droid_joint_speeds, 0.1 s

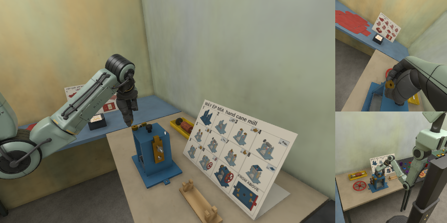R joints -3 0 123 35 -103 -52, 451 141 259, 1 1 -100, 35 94 1, 19, tips 19 36 148, 31 74 150, 8 76 150, -13 51 67. Torso joints 825. Base. Camera 261 -510 553, 47 79 -38, 83 -54 -10

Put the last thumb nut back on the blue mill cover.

[0.39, 0.52, -0.52, 0.19, -0.30, -0.43, 0.96, 0.000, 0.000, 0.000, 0.000, 0.000, 0.000, 0.000, 0.000, 0.000, 0.000, 0.000, 0.000, 0.000, 0.000, 0.000, 0.00]
